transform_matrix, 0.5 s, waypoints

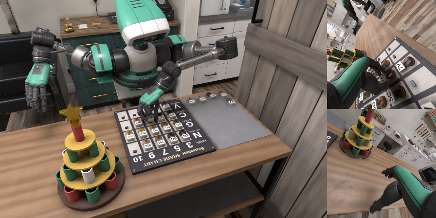R 367 -436 1024, 1 -1 -100, 92 -38 1, 96, tips 15 -12 123, 21 106 124, 4 106 125, -13 107 122, -28 104 102. L 454 -66 906, 18 -1 -98, 1 100 -1, 24, tips 15 -27 124, 24 -65 126, 6 -66 125, -10 -42 56, -22 -42 50. Base. Camera 1183 -271 1503, -75 28 -60, 35 94 0
right matrix: 0.382 0.924 0.008 0.367 0.924 -0.382 -0.006 -0.436 -0.002 0.010 -1.000 1.024; gripper: 0.096; thumb: 0.015 -0.012 0.123; index: 0.021 0.106 0.124; middle: 0.004 0.106 0.125; ring: -0.013 0.107 0.122; little: -0.028 0.104 0.102
left matrix: -0.984 0.007 0.178 0.454 0.006 1.000 -0.006 -0.066 -0.178 -0.005 -0.984 0.906; gripper: 0.024; thumb: 0.015 -0.027 0.124; index: 0.024 -0.065 0.126; middle: 0.006 -0.066 0.125; ring: -0.010 -0.042 0.056; little: -0.022 -0.042 0.050
base: 0.000 0.000 0.000

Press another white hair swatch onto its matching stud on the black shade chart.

left matrix: -0.984 -0.010 0.178 0.459 -0.011 1.000 -0.003 -0.069 -0.178 -0.005 -0.984 0.897; gripper: 0.009; thumb: 0.017 -0.042 0.120; index: 0.022 -0.057 0.124; middle: 0.006 -0.059 0.122; ring: -0.010 -0.043 0.056; little: -0.021 -0.041 0.051
